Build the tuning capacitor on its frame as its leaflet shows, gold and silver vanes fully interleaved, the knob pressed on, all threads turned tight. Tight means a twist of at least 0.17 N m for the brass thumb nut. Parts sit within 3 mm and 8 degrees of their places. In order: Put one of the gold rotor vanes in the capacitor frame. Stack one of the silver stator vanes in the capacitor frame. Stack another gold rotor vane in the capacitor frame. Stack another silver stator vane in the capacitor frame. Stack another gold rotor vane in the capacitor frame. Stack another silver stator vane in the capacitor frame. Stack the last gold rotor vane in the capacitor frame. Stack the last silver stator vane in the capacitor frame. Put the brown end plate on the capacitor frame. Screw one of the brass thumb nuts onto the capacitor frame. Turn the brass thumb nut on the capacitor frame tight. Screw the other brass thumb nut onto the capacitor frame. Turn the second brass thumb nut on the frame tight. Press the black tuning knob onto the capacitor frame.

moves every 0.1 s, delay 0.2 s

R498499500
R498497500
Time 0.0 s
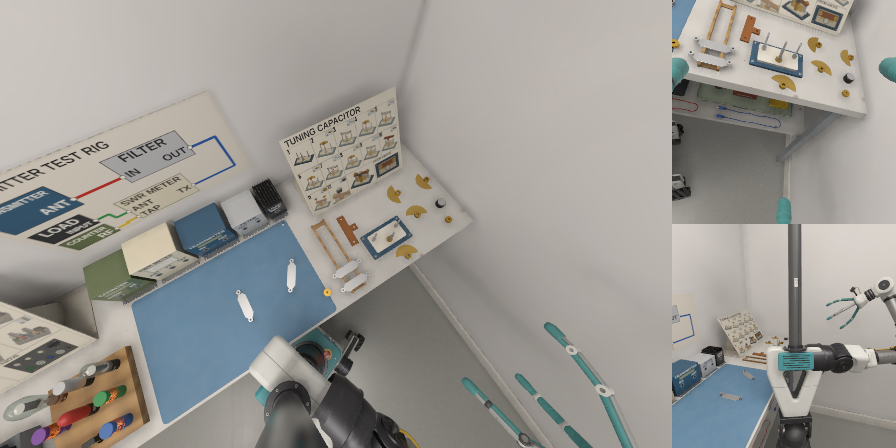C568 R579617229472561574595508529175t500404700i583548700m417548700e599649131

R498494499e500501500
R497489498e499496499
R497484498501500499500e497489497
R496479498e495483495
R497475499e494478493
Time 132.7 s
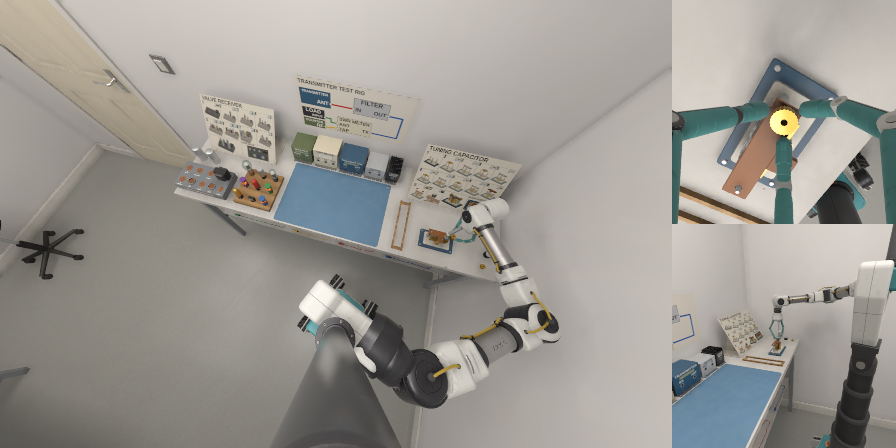C568 R636753336500600500486500401032t500478699i519511700m481511700e634670245

hold
hold
R499499500500502499500t500505500i496497500m505497500
R499499499500503499500
R498499499500504500500t500505500i495498500m505497500
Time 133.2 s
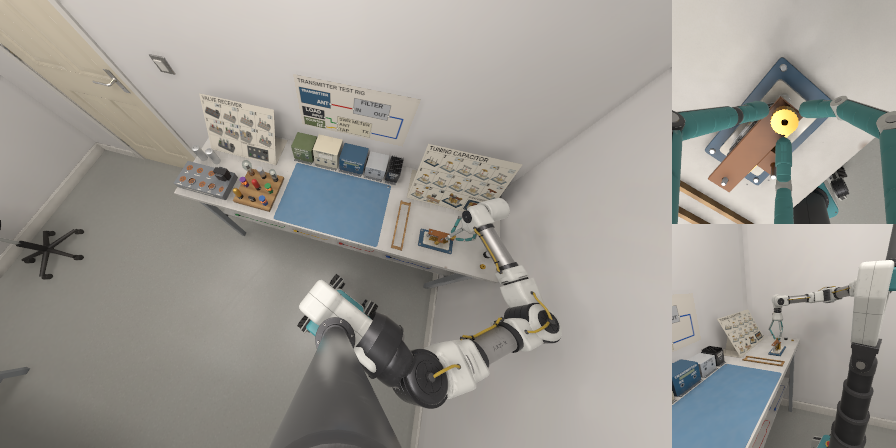C568 R636753336500600500491500400031t500478699i519511700m481511700e634670245

R498499499500504500500t500505500i495498500m504498500
R498499500500505500500t500507498i491496497m509495497
R498499500500510500500t500514495i483490493m517490493
R498499500500527500500t500519492i475486489m524486489
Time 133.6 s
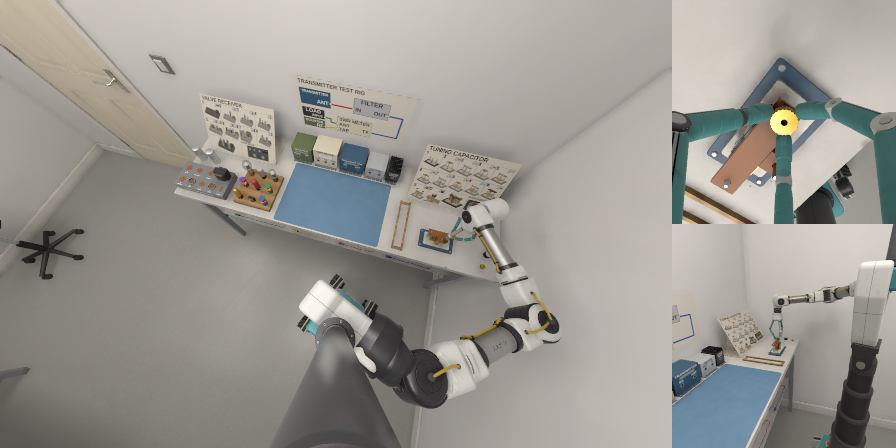C568 R637753336500600500486500401021t500483700i515508700m486508700e634670244

R499499500500546500500e500501500
R499498499500558500500i475487489
R499498499500562500500m522485490
R498498499500563500500
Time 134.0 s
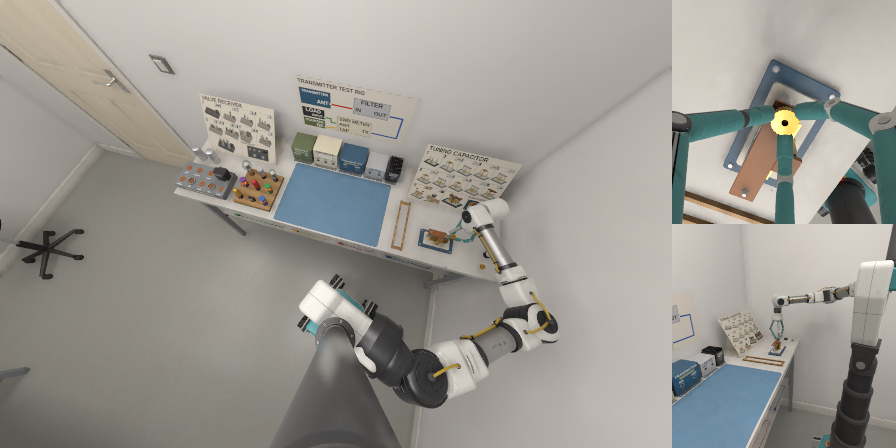C568 R636753336500600500450500413019t500485698i515507699m488508699e634671244

R498498499500563499500
R498498500500563499500t500512496i484492493m515490493
R498498500500563500500t500513496i483491493m517490493
R499498499500564500500t500512496i484492493m516490493e498506501
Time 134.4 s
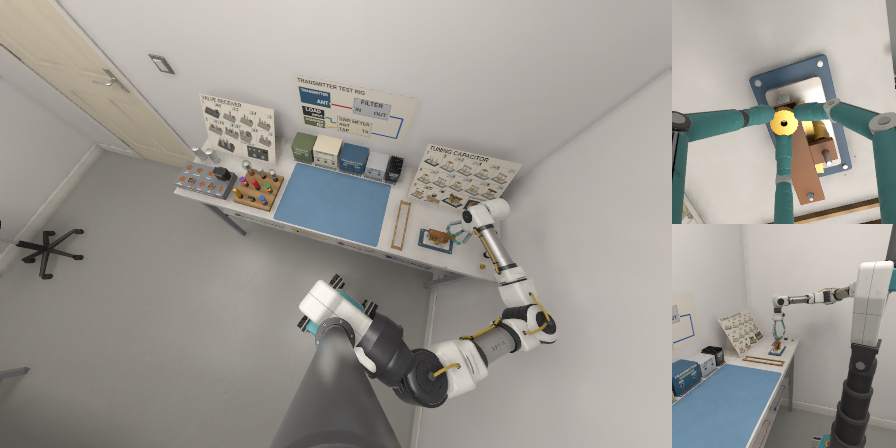C568 R636753336500600500404500473019t500484699i514507699m487507699e633674244

R499498499500564500500i484492494
R499498499500563500500t500514495i482490492m518489492
R498498499500563500500t500512496i484491494m516490493e498507500
R498498499500563500500
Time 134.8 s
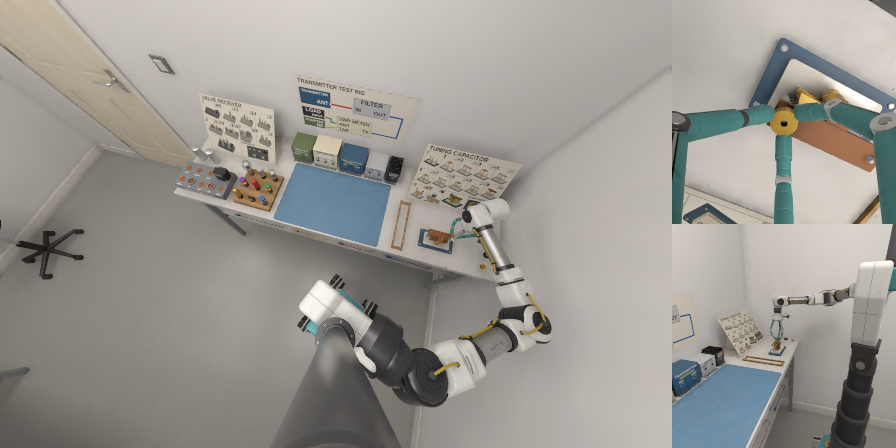C568 R637753336500600500413500550019t500484699i514508699m486507699e632676244

R498498500500564500500
R498499499500564500500e498507500
R498499499500563500500
R498498499500563500500
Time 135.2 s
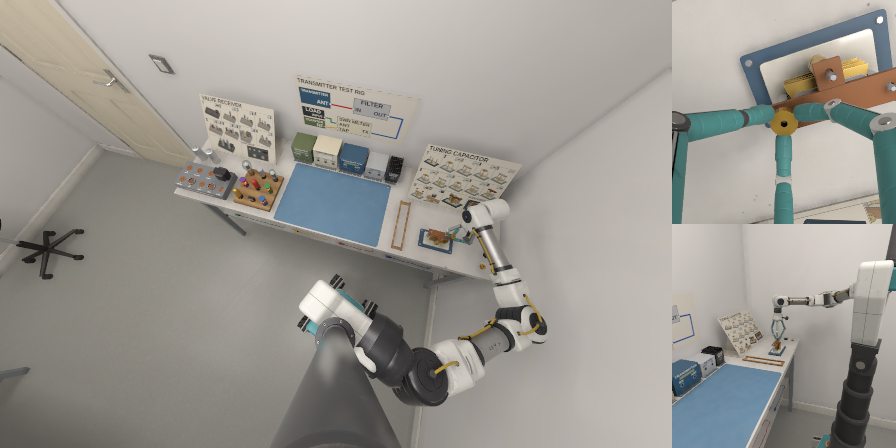C568 R637753336500600500474500597019t500484699i514508699m486508699e631679244

R498498499500563500500
R498498500500563500500
R498498500500563500500t500514496i482489493m519488492e497508501
R498499500500564500500t500512496i484490493m516490493
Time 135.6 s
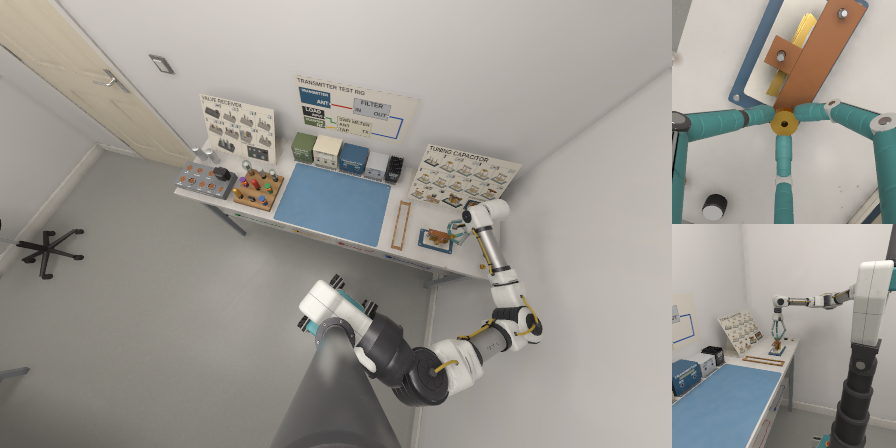C568 R637753336500600500550500587019t500484698i514508699m486508699e630683244

R498498500500564500500i483490493m517489493
R498498500500563500500i484491493m516489493
R498499500500563500500i484491494e495510501
R498499500500563500500i482490493m517489493
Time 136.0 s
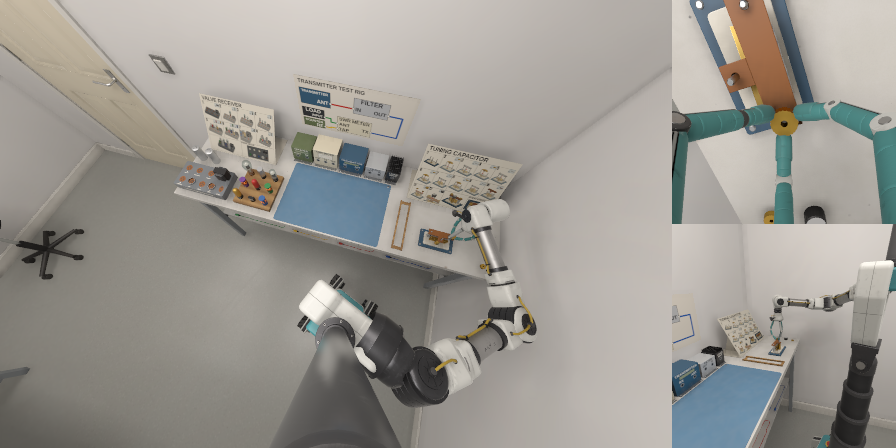C568 R637753336500600500597500526019t500484698i514508699m486508699e629686244

R498499499500564500500i484491494m516490494
R498498500500564500500
R498499500500560500500e495510502
R498498500500541499500
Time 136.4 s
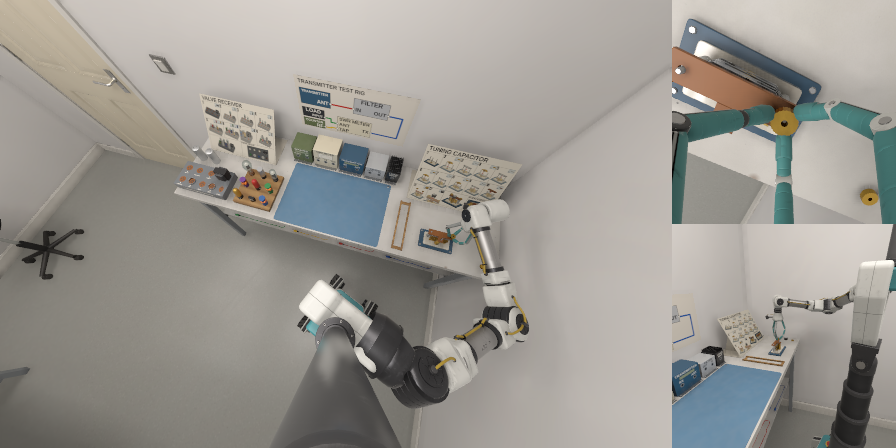C568 R637753336500600501586501450019t500484698i514508699m486508699e627691245

R498499500500520499500i482490493m517488493
hold
R498498500500501500500
Rm517489493
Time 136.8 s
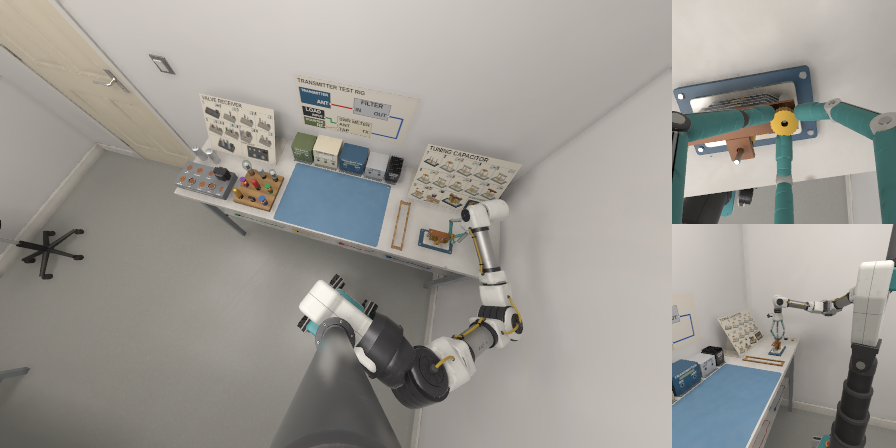C568 R637753336500600500555500416019t500484698i514508699m487508699e626692245

Rt500509497i487492495m513492495
R498498500500498500500t500503499i495497498m504497498
R498498500500496500500t500499500i501500500m499500500
R498499500500494500500t500499500i501501500m499500500
R498499499500492500500t500498500i501500500m499501500
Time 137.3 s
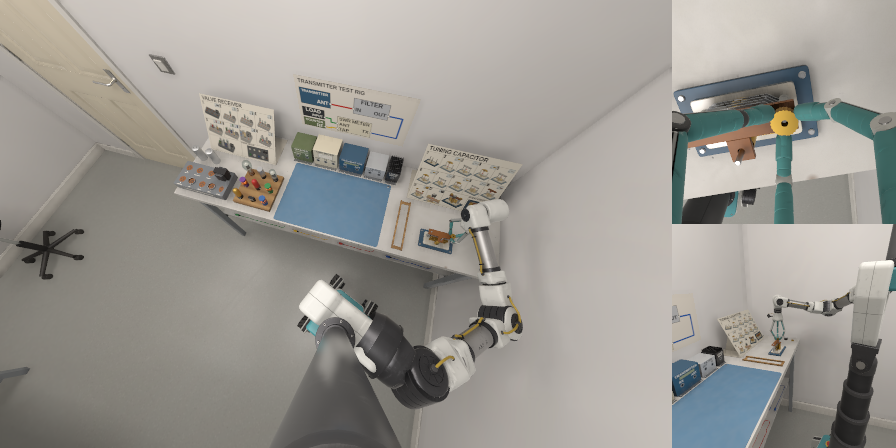C568 R636753336500600500556500417021t500484699i515508699m486508699e626692245

R499499499500488500500t500498500i502501500m498501500
R499499499500482500500t500497500i502501500m498501500
R499499500500467500500t500499500m498501500
R499498500500452500500t500499500m498501500
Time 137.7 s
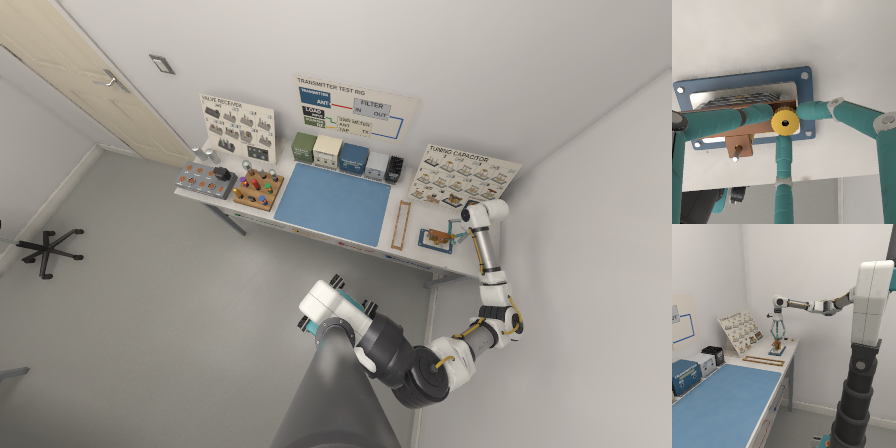C568 R636753336500600500565500424026t500481699i518510699m484509699e626691245

R499498500500442500500t500498501i501501500m498501500
R499498499500439500500e507486498
R499499499500438500500
R499498500500438500500
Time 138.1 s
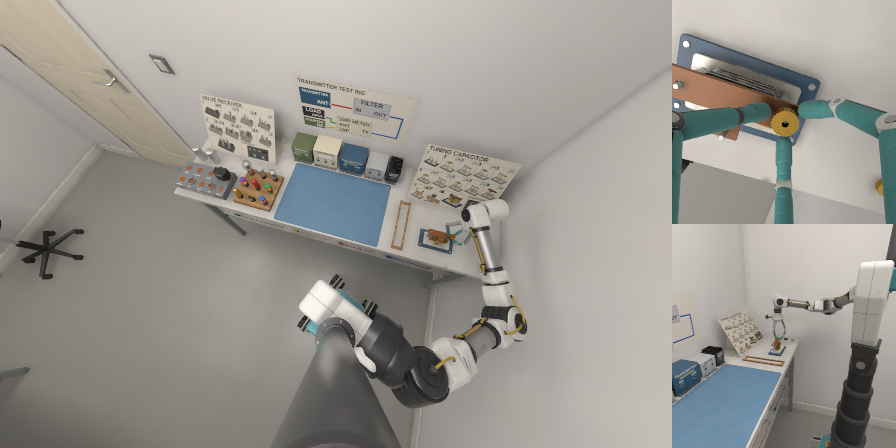C568 R636753336500600500596500473030t500479699i519511699m481511699e628688244

R498499500500438500500
R499498500500438500500
R499499499500438500500e505488499
R499499499500438500500
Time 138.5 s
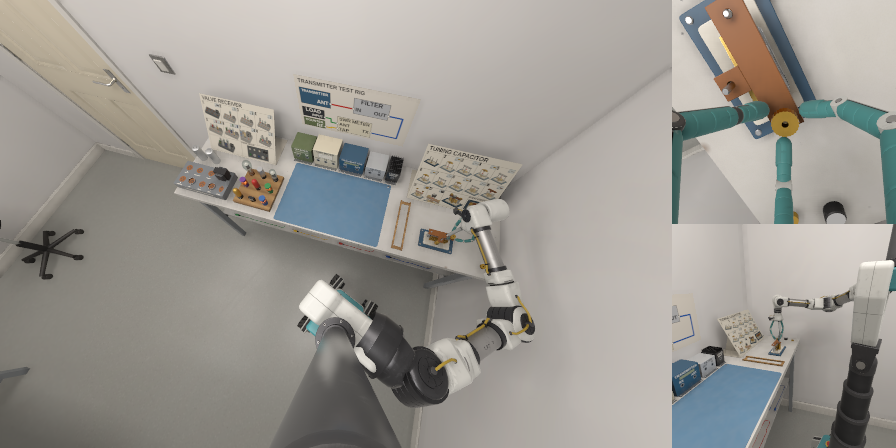C568 R636753336500600500588500548031t500478700i519511699m481511699e630684244

R499498500500438500500
R498498500500438500500
R498498501500438500500
R498499500500438500500
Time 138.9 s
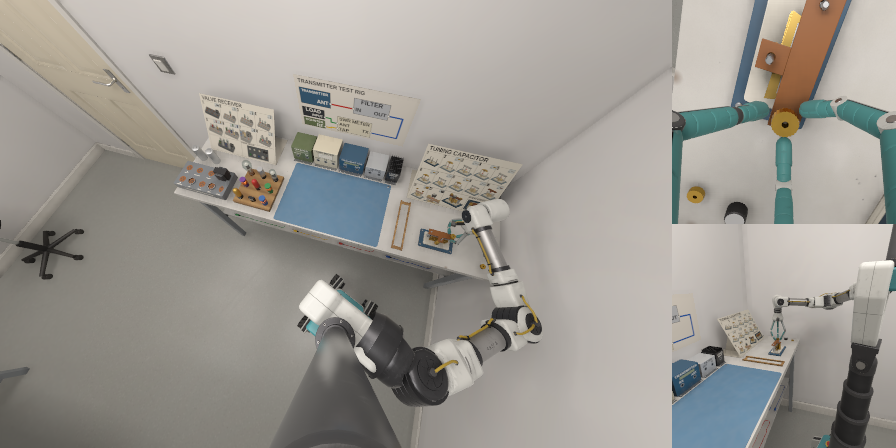C568 R637753336500600500529500596031t500478700i519511699m481511699e631680244

R498499500500438500500e503490500
R499498500500438500500
R499498500500438500500
R499499499500438500500
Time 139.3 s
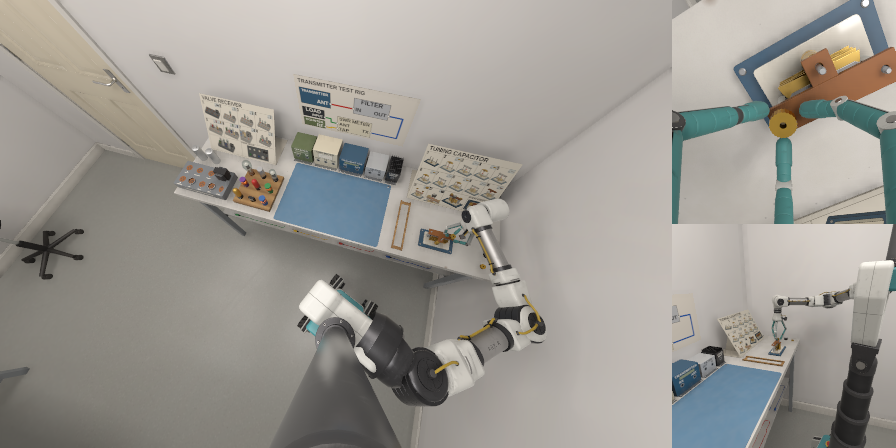C568 R636753336500600500454500589031t500478700i519511699m481511699e632677244

R499499499500438500500
R499498499500438500500
R498498500500438500500e502492501
R498499500500438500500
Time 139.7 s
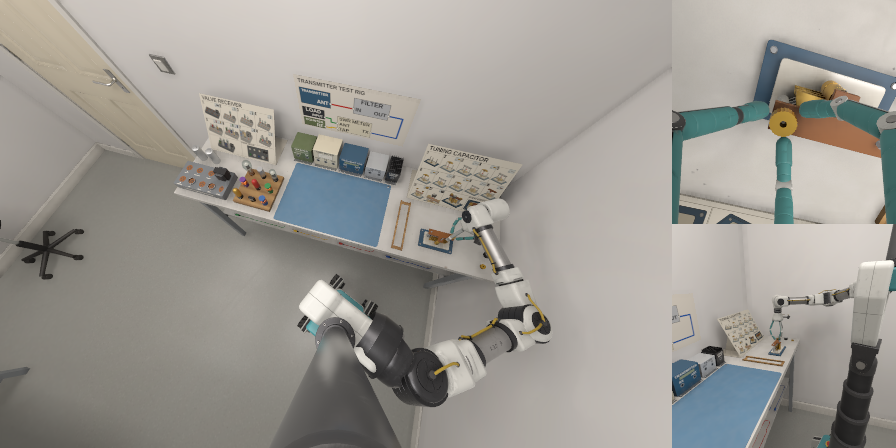C568 R637753336500600500405500532031t500478700i519511699m481511699e633675244

R498498500500438500500
R498499500500438500500
R499498500500438500500
R499499500500437500500e501493500
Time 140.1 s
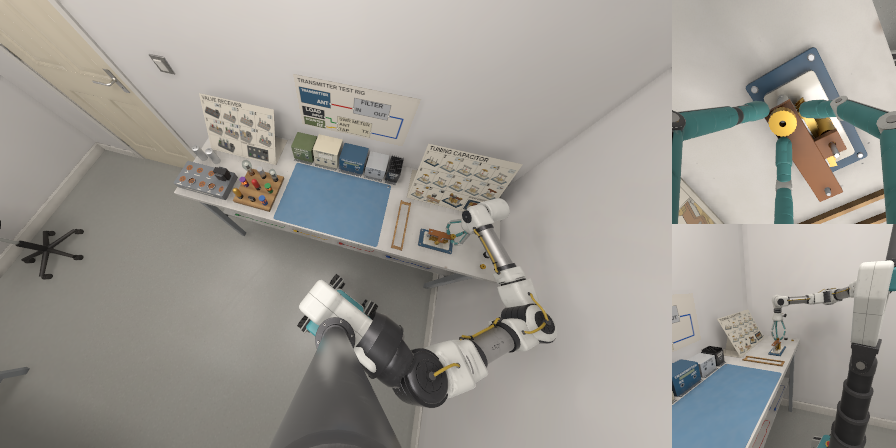C568 R636753336500600499410500457031t500478700i519511699m481511699e633672244

R499499500501437500500
R498498500501441500500
R498499499500460500500
R498498500500480500500
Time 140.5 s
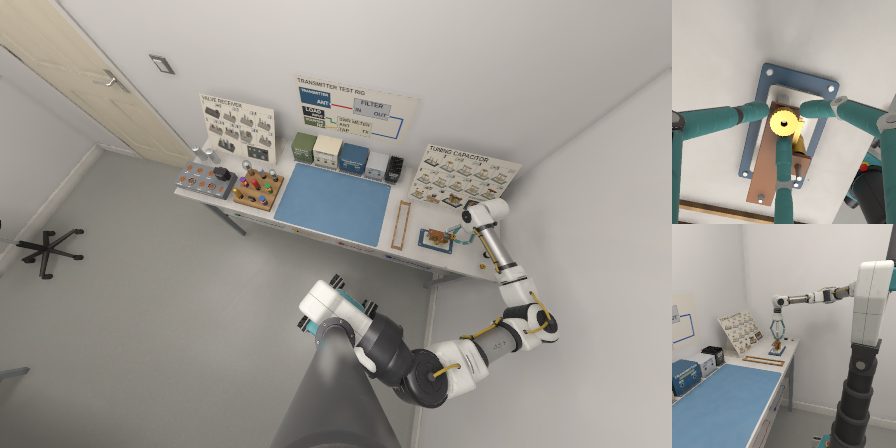C568 R637753336500600500466500406031t500478700i519511699m481511699e634671244

hold
hold
hold
R499499500500502499500t500503500i498499500m502499500
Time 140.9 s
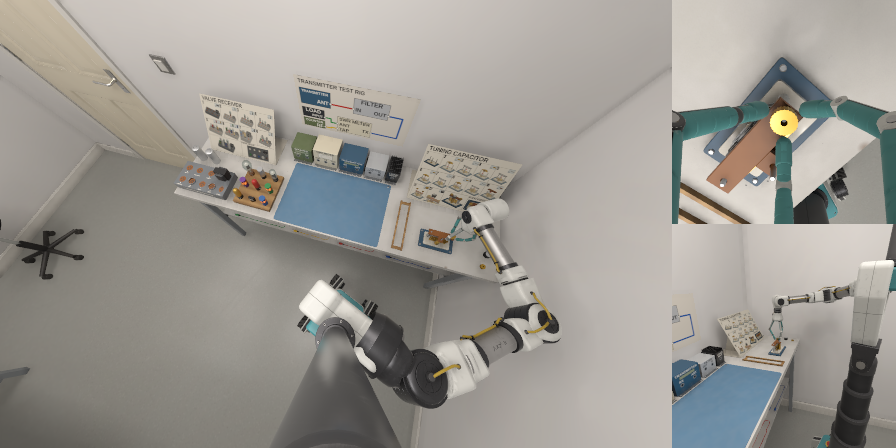C568 R636753336500600500492500400031t500478700i519511699m481511699e634670244

R499499500500503499500t500505500i496497500m504498500
R498499499500504500500t500505500m504498500
R498498499500504500500t500505500i496498500m504498500
R499498499500506500500t500501500i499500500m501500500
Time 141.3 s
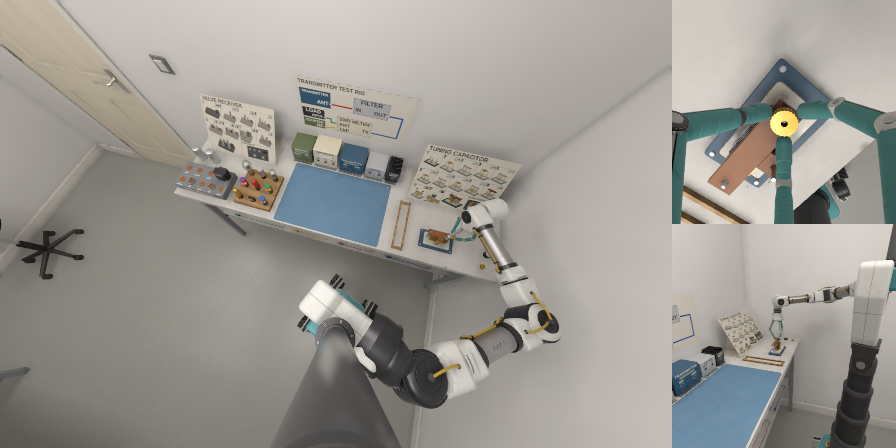C568 R637753336500600500489500401024t500482700i516509700m484509699e634670244

R499499500500510500500t500508497i490495497m509495497
R499499500500527500500t500515494i481490493m517490493e500501500
R498499500500545500500t500520492i476486489m523486489
R498498499500558500500
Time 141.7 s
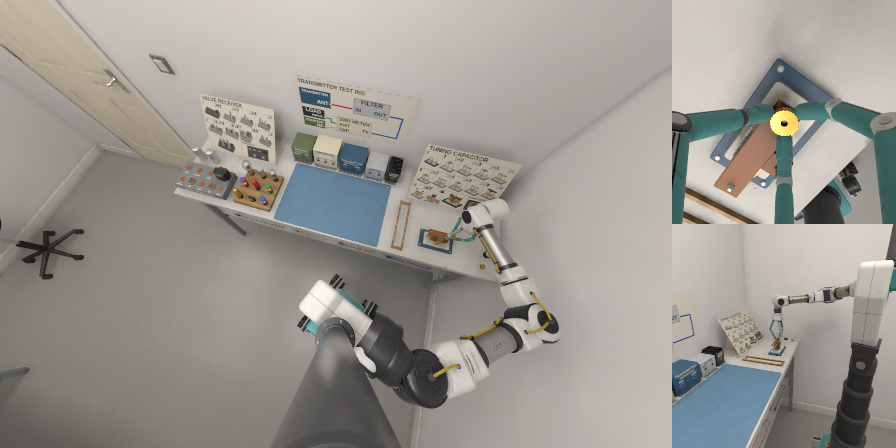C568 R637753336500600500474500403020t500484699i515508699m487509699e634671244

R498498499500562500500i476488489m521485490
R499498499500563500500i475489490e499505500
R499498499500563500500m520485491
R499498500500563499500
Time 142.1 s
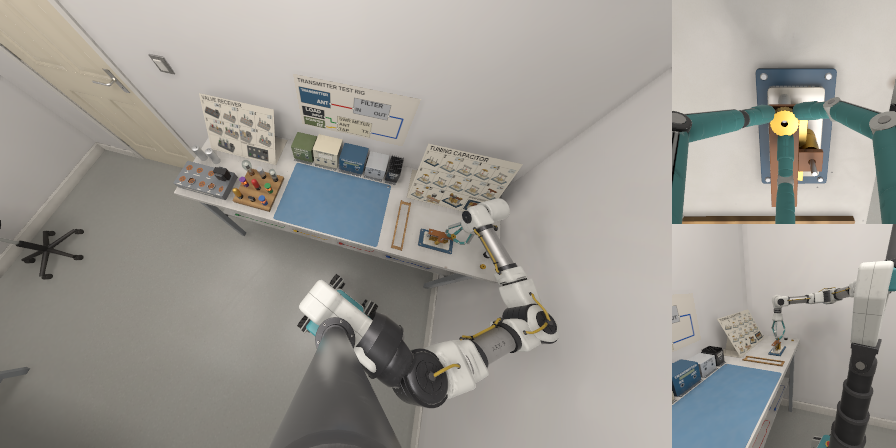C568 R636753336500600500416500446019t500485699i515507699m487509698e633672244

R498498500500564500500
R498498500500564500500
R498498499500563500500e498506501
R498498500499563500500
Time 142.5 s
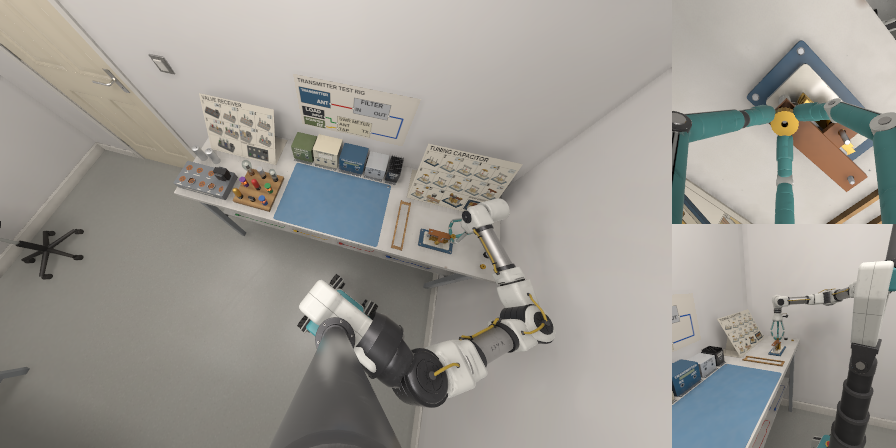C568 R637753336500600500402500522019t500485698i514508699m487508699e633675244

R498498500500563500500
R499498500500564500500e498506500
R499498499500563500500
R498498500500563500500t500518494m521484490
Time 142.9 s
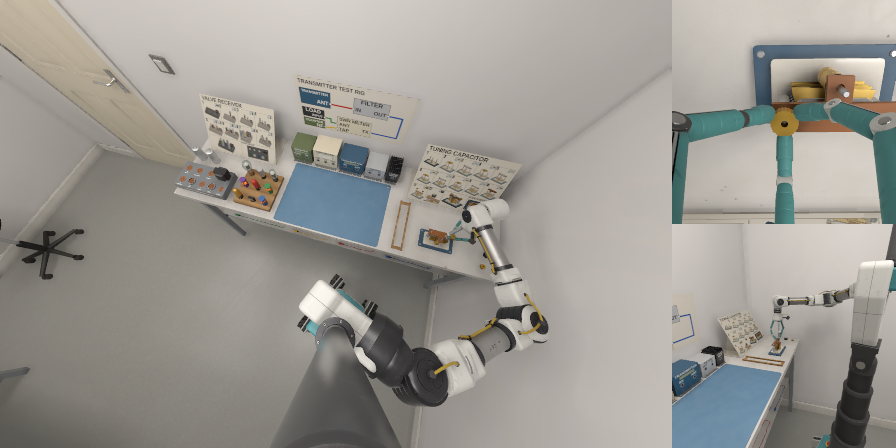C568 R637754336500600500446500584019t500485698i514508699m487508699e632678244

R498498500500563500500
R498498500500564499500
R498498499500564500500e498507500
R499498500500563500500
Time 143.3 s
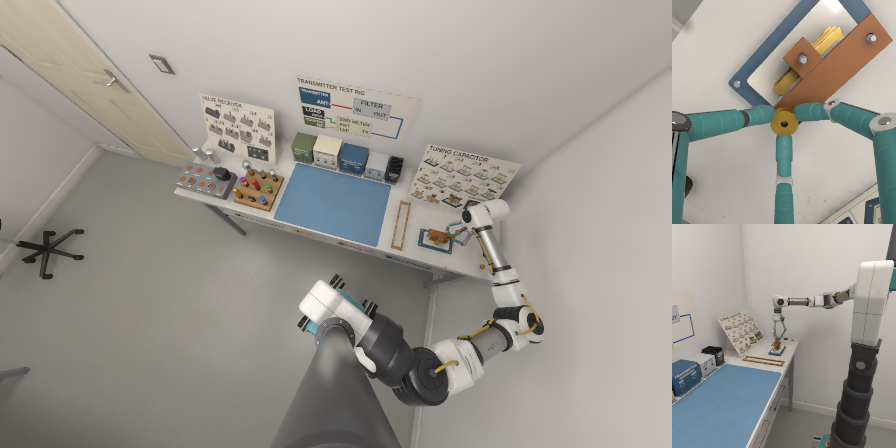C568 R637754336500600500522500598019t500485699i514508699m487508699e631681244

R499498499500563500500
R498498499500563500500
R498498499500564500500
R498498500500564500500e496509501
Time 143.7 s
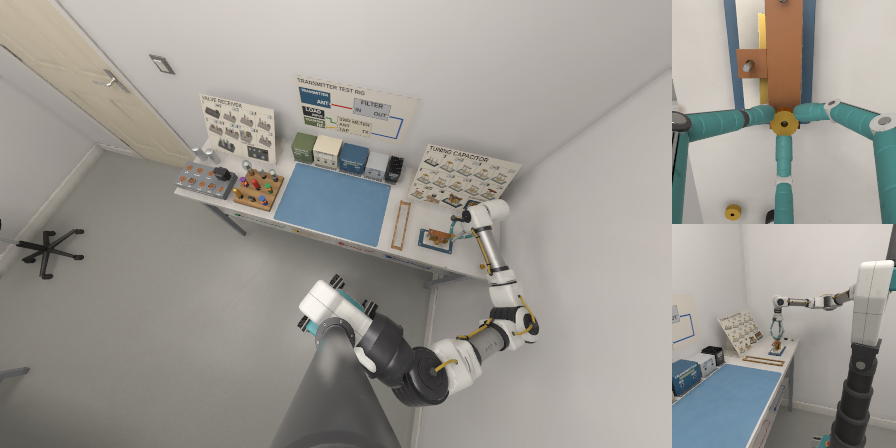C568 R637754336499600500579500562019t500485699i514508699m487508699e630683244

R498498499500563500500
R498498500500563499500
R498498499500563499500
R498498500499563500500e495509503
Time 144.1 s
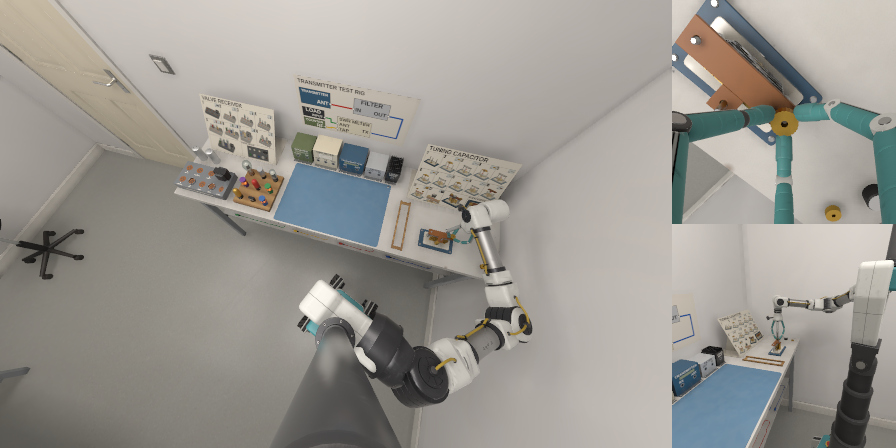C568 R636754336500600501598500478019t500485699i514508699m487508699e628688244

R498498500500560500500
R499498499500542500500
hold
hold
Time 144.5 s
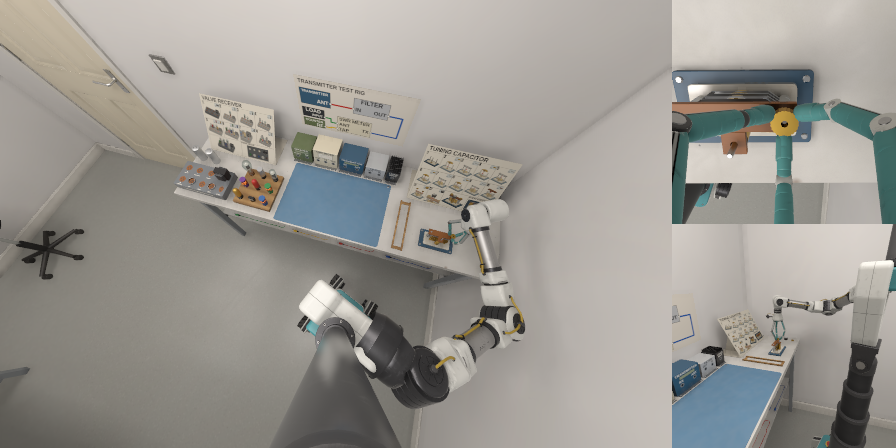C568 R636754336500600500560500420019t500485699i514508699m487508699e626691245

hold
hold
R498498499500498500500t500509497i488494495m511492496
R498498499500496500500t500501500i500500501m500500501
R498498500500494500500t500499500i501500500m499500500
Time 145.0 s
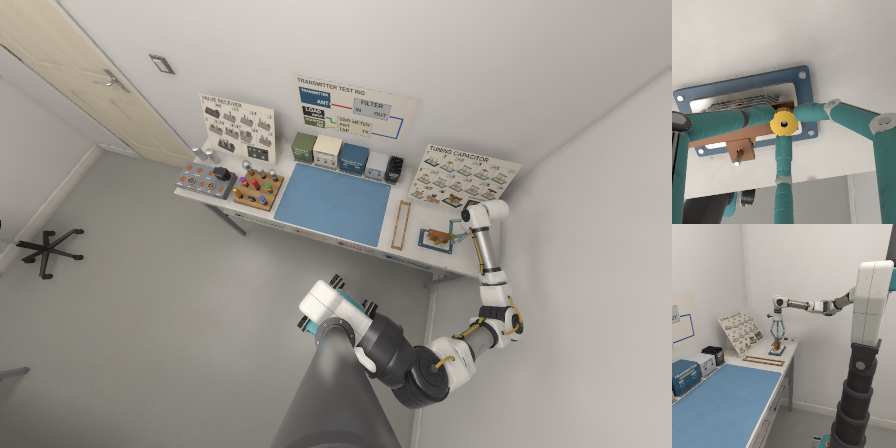C568 R637754336500600500555500417019t500484699i514508699m487508699e626692244

R498498500500492500500t500499500i501501500m499501500
R499498500500488500500t500499499i501501499m498501499
R499498500500482500500t500498499i501501499
R499498500500466500500t500497500i502501500m498501500
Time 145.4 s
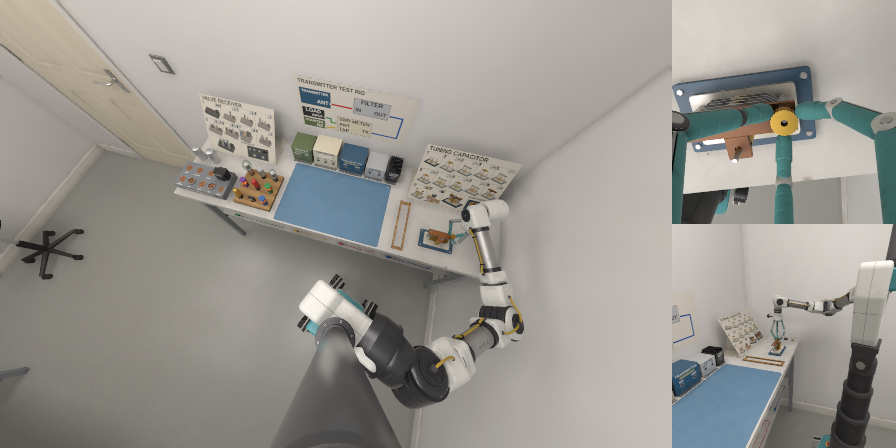C568 R637753336500600500562500422024t500482699i517509700m485509699e626691245

R499499500500450500500t500498500
R499499499500439500500t500499501m498501501e507486498
R498499499500435500500t500499500i501501500
R498498500500434500500t500499500m498501500
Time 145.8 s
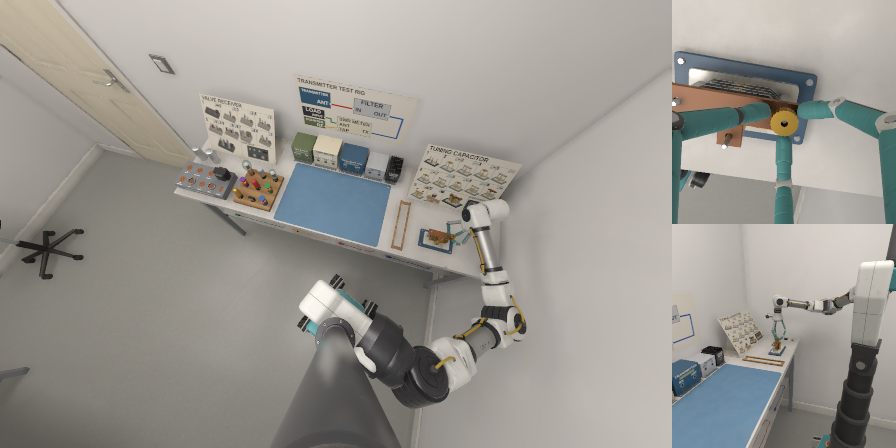C568 R637753336500600500590500457028t500479699i518510699m483510699e628688244

R498498500500434500500t500499500
R499498500500434500500t500499501
R499499500500435500500e505488498
R499499499500435500500
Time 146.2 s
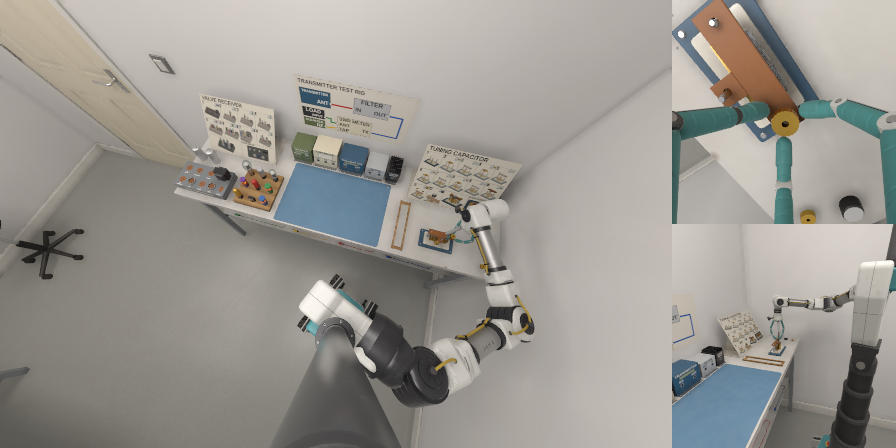C568 R637753336500600500593500537032t500478699i519511699m481511699e630684244

R499498500500434500500
R498498500500434500500
R498498500500434500500
R498499500500434500500
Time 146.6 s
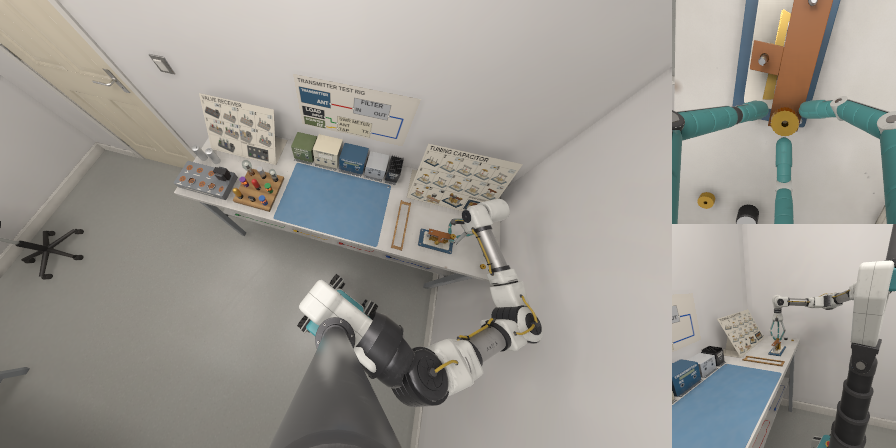C568 R637753336500600500537500593032t500477700i519511699m481511699e631680244

R499499499500434500500e503490500
R499498500500434500500
R499498500500435500500
R498499500500435500500
